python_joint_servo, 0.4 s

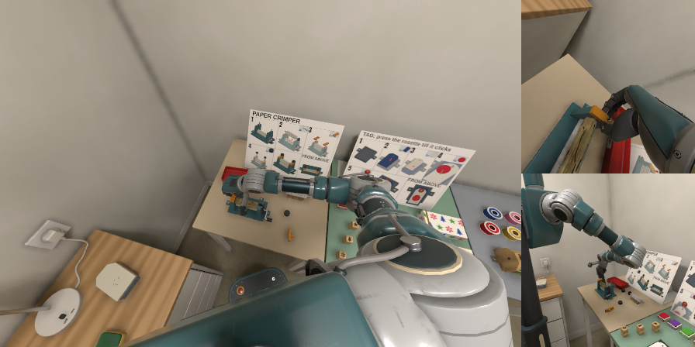R joints 36 38 -72 102 32 -44 7, 472 -10 92, 16 -7 -98, 53 85 2, 13, tips 15 33 124, 24 61 125, 7 61 125, -9 40 58, -21 39 53. Torso joints 871. Base. Head -17 57. Camera 120 -23 779, 52 -15 -84, -29 -96 0
arm.servo_j([0.633, 0.657, -1.264, 1.775, 0.553, -0.760, 0.120])
arm.gripper.move(0.013)
arm.move_thumb(0.015, 0.033, 0.124)
arm.move_index(0.024, 0.061, 0.125)
arm.move_middle(0.007, 0.061, 0.125)
arm.move_ring(-0.009, 0.040, 0.058)
arm.move_little(-0.021, 0.039, 0.053)
torso.move(0.871)
base.move(0.000, 0.000, 0.000)
head.move(-0.294, 1.000)

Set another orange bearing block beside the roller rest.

arm.servo_j([0.685, 0.721, -1.245, 1.888, 0.641, -0.830, 0.105])
arm.gripper.move(0.000)
arm.move_thumb(0.017, 0.048, 0.119)
arm.move_index(0.022, 0.054, 0.122)
arm.move_middle(0.006, 0.052, 0.121)
arm.move_ring(-0.010, 0.042, 0.056)
arm.move_little(-0.021, 0.040, 0.051)
